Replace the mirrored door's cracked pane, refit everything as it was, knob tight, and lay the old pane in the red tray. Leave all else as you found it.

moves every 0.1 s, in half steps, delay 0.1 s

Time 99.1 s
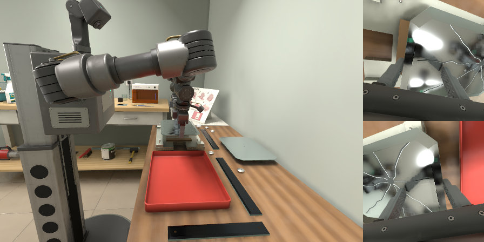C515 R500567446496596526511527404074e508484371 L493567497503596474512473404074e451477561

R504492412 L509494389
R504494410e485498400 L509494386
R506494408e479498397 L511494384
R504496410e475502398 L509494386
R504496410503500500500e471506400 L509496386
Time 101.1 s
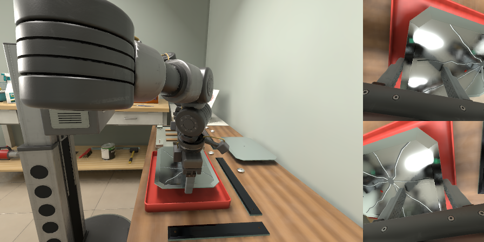C515 R505576362497596526509527404074e473496294 L500576413502597474509474404074e480484486

L499496487
hold
hold
hold
R501502516 L498500489
R501506516504496502500 L496506490493498498500
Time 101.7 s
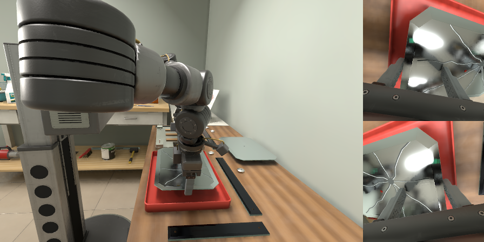C515 R505577362497596526509526404074e473496294 L500577413502597474509474404074e480485486

R501510516 L496510490
R501512516504496499500 L499512490494498500500
R499518514 L499518487
R498526513 L498524486
R498530513 L498528486496500498500
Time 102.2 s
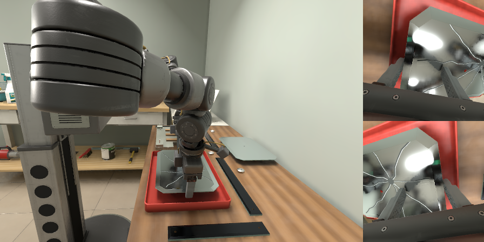C515 R505580362497597526511526404074e474498295 L500580414502596474511474404074e481488487

R498528513 L499526487
R500516508 L500516492
R498504504504498502500 L499502496
R499496501 L499496499
R499496499 L499496501
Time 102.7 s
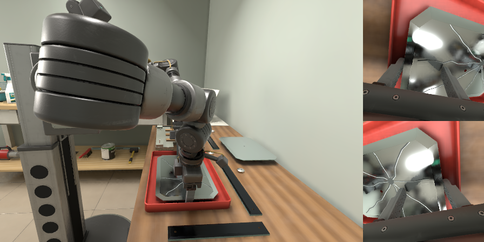C515 R506586362497596527511527404073e475500296 L500586414503596474511473404073e481492486

R500498497 L500498503
R500498494 L498496504
R500498494 L498498504
R500498494 L498498504
L500498503
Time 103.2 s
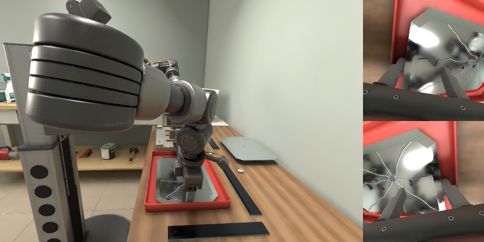C515 R506586361496596528512528405072e474501295 L499586415503596472511472405072e482492488

hold
hold
R500470500 L499468501
R504442504e496470498 L504438504
R533430527502502496500e516460518 L530426524500498494500
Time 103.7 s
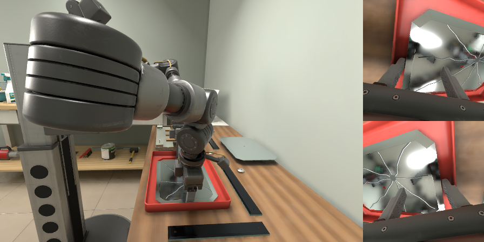C515 R506584361496596528512528405072e473500294 L499584415503596472511472405072e482491489

R566440554500502492500 L559438549502496487500
R596460578499504490500 L587460572502494482500
R612478590501504489500 L602480583502494479500e494476544
R618492593501504486500 L607492584503494476500
R618496590501506483500 L605496583505494473500
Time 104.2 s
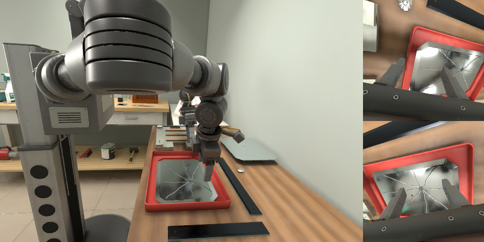C515 R522572374502596528511528405072e485492306 L514571427514595473511472405072e480481497

R618498590501506483500e565496598 L605498583506492471500
R618500590502506482500e558496602 L607500584506492471500
R619500592501506480500 L608500586504490469500
R618502590501506480500 L605500585504492469500
R618500590501506483500 L604500584504492469500
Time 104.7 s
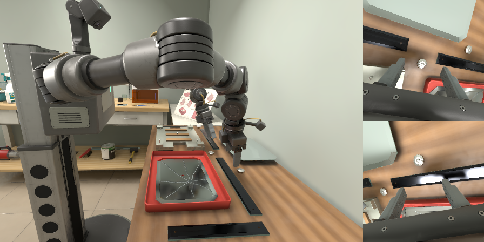C515 R551571396516594528511527404072e501491331 L541571447538590479510473404072e479483506

R616502589501506483500 L604500584504492472500e502526526
R609500584501504486500 L604500584503492473500e503528519
R599502575499504487500 L602498583504494475500e506544519
R574500557 L593500575502494479500
R551500538500502494500 L581500565502496485500
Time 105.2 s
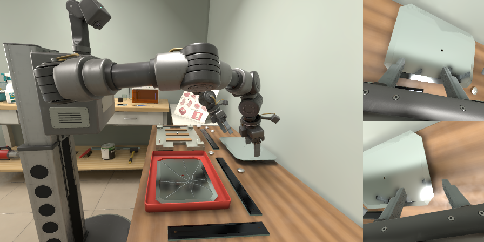C515 R579571417528592528510526404072e509495362 L567571468559580484510474404072e480490513

R527498518 L559498547502496487500
L538498527
R500500497500500497500 L518500511
hold
R500500500
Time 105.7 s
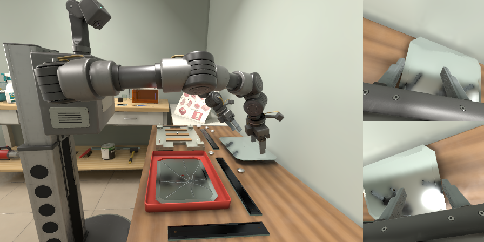C515 R585571422531591528510526404072e510497373 L580571478566574487510474404072e481497512

hold
L499498501
R500508500 L499504501
R500520500 L501516501
R501530501 L501530501
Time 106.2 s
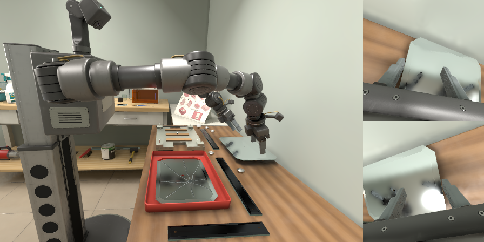C515 R585572422531591528510526404072e510497372 L580571479566574487510474404072e481497512

R503536503 L501538501e500538506
R503534503 L501536501
R500532500 L500534503
R500526500 L500526500
R499524499 L499526499
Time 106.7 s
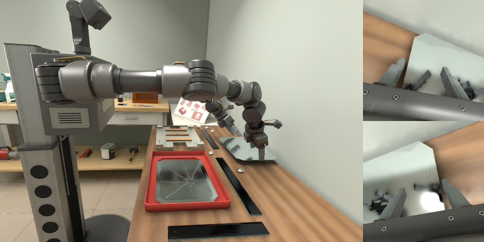C515 R586580422531591528510526404072e510503374 L581579479566574487510474404072e482505512

R498518504 L499518496
R500510508 L500510492
R499502514 L502502487499500499500
R498500515 L502498485
R496498517503500500500 L501498483499502499500
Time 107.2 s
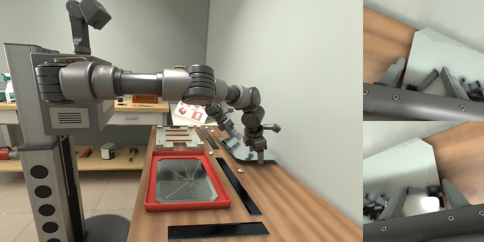C515 R586584423531591528510526404072e510505376 L581583478566574487510474404072e482508511

R496498517 L501498480497504500500
R496498520506498500500 L501498477496504498500
hold
hold
hold
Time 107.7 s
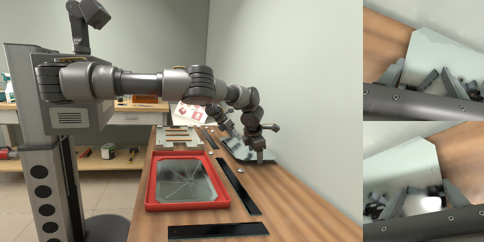C515 R586584425532591528510526404074e510506376 L581583477566574487510474404074e482508510

R496488520 L500488479
R496476520 L500476479
R496464520 L500464479
R495458518 L498458477
R495448518 L497450479
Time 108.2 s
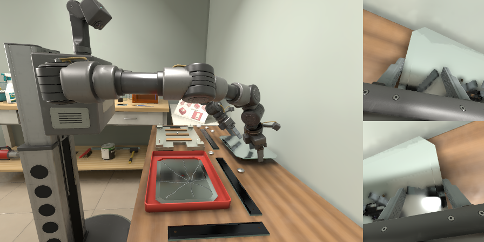C515 R586581425531591528509526404074e510504376 L581580477566574487510474404074e482506510

R491440519 L494440481
R466440531 L469442493
R437448544 L440446506
R414460551e496462455 L417462516e469442591
R405472557 L407474520
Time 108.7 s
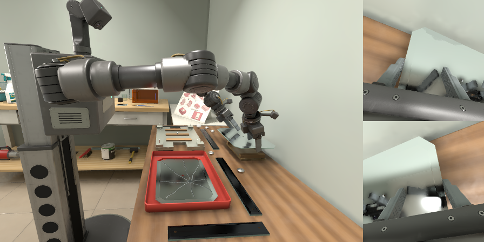C515 R581570427531591528509526404074e510495371 L576569479566574487510474404074e480496519

R401484558 L404486523
R401490558 L403490524
R400492556 L404494523
R400492556 L403494524
R398492555504496502500 L401494525496502501500
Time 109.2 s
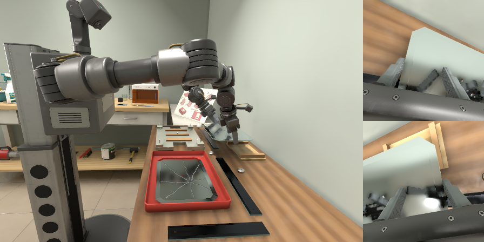C515 R559566437532591528510526404074e509491364 L554565489566574487510474404074e470487540

R401494555 L403494524e452482563
R401494555506496500500 L404496525e448486564
R401494555 L404496525496504498500e445492564
R401494555 L403496527e442492561
R400494553e495486548 L403496527e441496560
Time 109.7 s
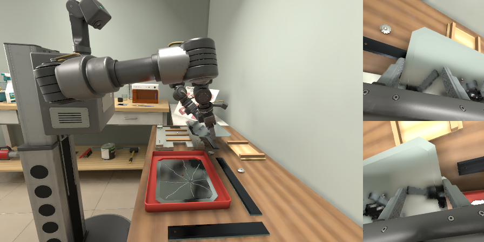C515 R536566447531591528511526404074e509489368 L530565499566574488511474404074e458484556

R400496553 L404496528
R400498553 L404498528
R400502553 L404504528
R404506552 L405508527497502500500
R413518547504496502500 L415518523
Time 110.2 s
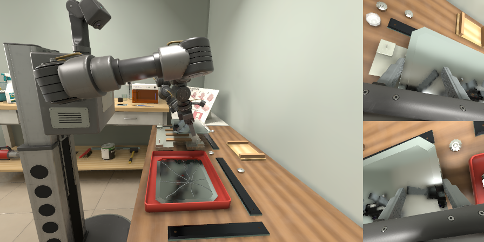C515 R513567457531591528511526404074e507486382 L507566509566574487511474404074e443484571

R429528541 L430528515
R455536528 L457536504e459564535
R479534519 L483534494e478556520
R492528512 L498528489
R495520510 L501520486
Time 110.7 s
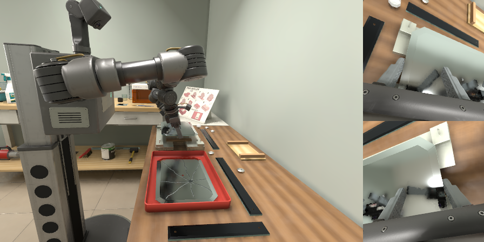C515 R499574463531591528512526404074e506490394 L493573515566574488512474404074e431495580

R495510510
hold
L499496487
hold
hold
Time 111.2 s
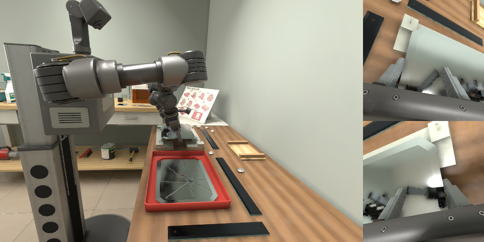C515 R499577463531591528512526404074e506493394 L493577515566574488512474404074e431498580

hold
R495500510 L501500486
R495506510506500500500 L501504486496504498500
R495510510 L502508487
R497510511 L502508487
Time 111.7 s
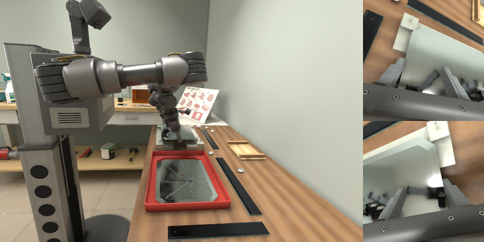C515 R499578463531591529511526404074e506494394 L494578515566574488511474404074e431499580

R497508511 L501508486
R497506511 L499506487
R497502511 L499504487
hold
hold
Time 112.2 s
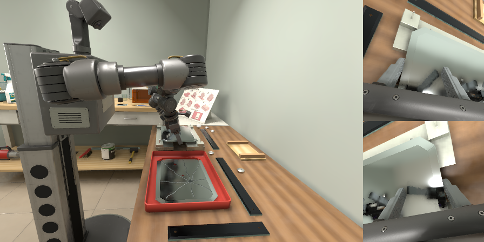C515 R499581463531591529511526404074e506496394 L494580515566574488511474404074e431502581

hold
R495502510e498498504 L501500486
R495506510e498502507 L501506489
R497506506e500504503 L499504493
R497500503e503506492 L499498499
R499498499 L497498500
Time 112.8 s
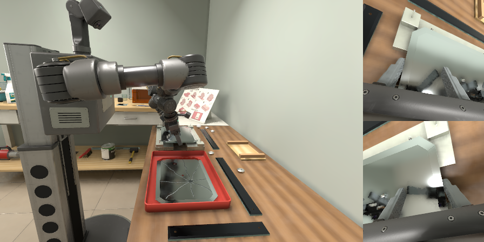C515 R499582463531591529511526404073e506496395 L494581515567574487511474404073e430503581

R499496496503500500500 L499498501497504500500
R500498494 L498498504
R500498492 L498500507
R500500492 L498500507
L500500506
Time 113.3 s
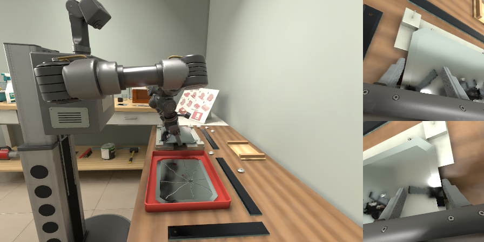C515 R499582462531590530511528405072e507496393 L493581516566573485509472404072e427504583

hold
R501500499
hold
hold
hold
R499486499 L500486500
